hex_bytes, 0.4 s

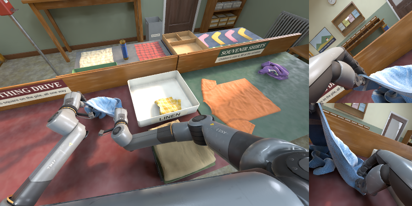R -227 639 385, -35 85 40, 6 -41 91, 0, tips 17 42 121, 24 56 124, 6 55 124, -13 51 121. L -377 511 393, -16 87 47, 26 50 -83, 0, tips 15 -39 124, 24 -51 125, 6 -52 126, -13 -48 121. Base. Head -8 53. Camera 675, 0 80 60, 100 0 0

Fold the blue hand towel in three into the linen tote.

7FF88F7707F67B0739FFF8008008008008008008008008008008008007FE7CB7AF81A817812FFF800800800800800800800800800800800800800800800800800
